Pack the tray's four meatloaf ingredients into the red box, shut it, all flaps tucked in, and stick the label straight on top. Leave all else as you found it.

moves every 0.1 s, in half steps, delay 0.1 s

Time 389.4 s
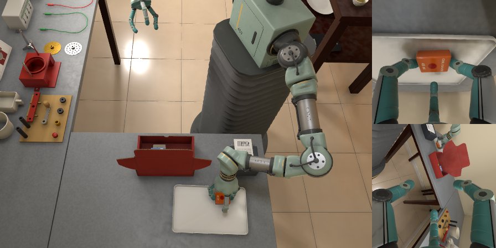C561 R465741506523547415425452454088t500447647i545526647m455526647e507733596 L546802329500591459587520544062t500541646i534478646m469482645e611721340

Lt500489498
Li492511498m503502500
hold
Lt500492499i493511498m499499501
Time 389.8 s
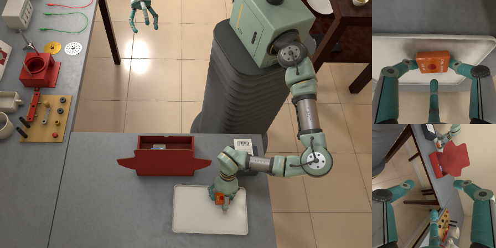C561 R465741506523547415425452454088t500447647i545526647m455526647e507733596 L546802329500591459587520544055t500539646i533477646m476486644e611721340

L502488502t500494499i495511498m497498501
L502474502t500495499i496510498m496497501
L504454508502506500500t500495499i498508499m495497501
L510440518504512500500t500495499
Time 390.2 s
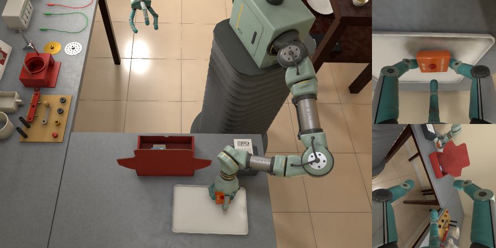C561 R465741506523547415425452454088t500447647i545526647m455526647e507733596 L546799329500591459587520544058t500540647i534479646m473485645e611720340

L515432534508524498500t500492499i493509498m501501500
L521432548510532496500t500490498i489511497m505503498
L523438560512538494500
L521444568514540494500
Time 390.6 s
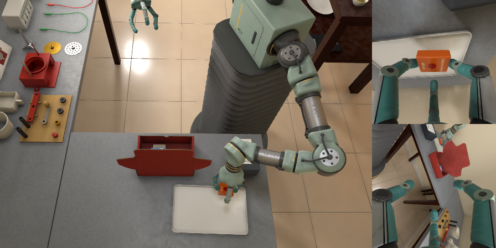C561 R465741506523547415425452454088t500447647i545526647m455526647e507732596 L549788335495593464594517531058t500540647i535479647m474485645e617714340

L517452576514542494500t500491498i491510497m501500500
L513462582514544494500t500492498i492510498m498499501
L506472590512544494500t500493498i493509498
L498482594512544494500i494509498m497498501
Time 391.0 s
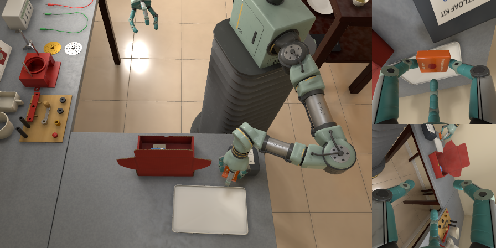C561 R465741506523547415425452454088t500447647i545526647m455526647e507733596 L551780350490596474599512506056t500539647i534479647m475485644e622710340

L488490598510544496500t500494499i495509498
L476496596508544496500t500493499i493510498m499500500
L458498587506544498500t500491498i492511497m502501499
L441498573504544500500t500490498i490511497m503502499
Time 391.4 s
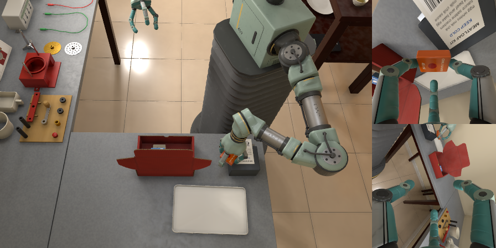C561 R465741506523547415425452454088t500447647i545526647m455526647e507733596 L548778367487598483597510479059t500540647i535479647m473484645e616712339

L421496555502544504500m503502499
L409494540500544508500e412524506
L400490526498542510500e420520507
L398488516496542512500t500491498i491510497m499499500
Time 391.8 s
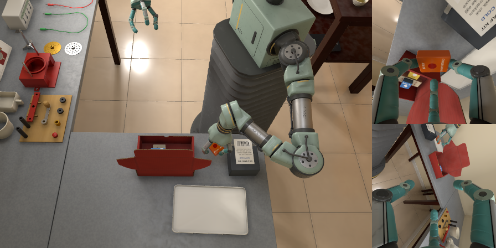C561 R465741506523547415425452454088t500447647i545526647m455526647e507733596 L533778377480597489587512453056t500540646i535479647m476486644e601718339

L396490508496542512500t500492499i492510498m498499501
L396494502496544514500i493509498
L396502498496544516500t500493499m498499501
L400510494496542516500
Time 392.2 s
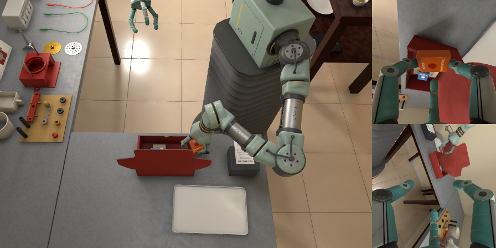C561 R465741506523547415425452454088t500447647i545526647m455526647e507732596 L513777379471595493570516431057t500540647i535479647m474485645e589722341

L408524492496538516500i494508498m498499500
L418536491496534514500t500494499i495508499
L442554493498526512500m498499501
L464566495498516508500i494508498m499499500
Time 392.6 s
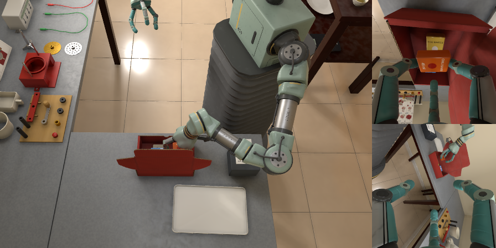C561 R465741506523547415425452454088t500447647i545526647m455526647e507732596 L496782377462592499550520416059t500540647i535479647m473484645e581728345

L488566498t500492498i492509498m501500500
L498556498500502502500i491510497m502501499
L504538498
L504522498t500494499i493508498
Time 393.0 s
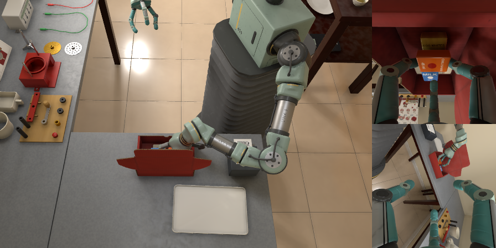C561 R465741506523547415425452454088t500447647i545526647m455526647e507732596 L492794377459591500546520413058t500539647i536479647m473484645e580735348

Lt500498500i498502500m500500501
L502500500t500501500i501499500m498499500
Lt500502500i502499500m497498501
Lt500503500i503499500m496497500
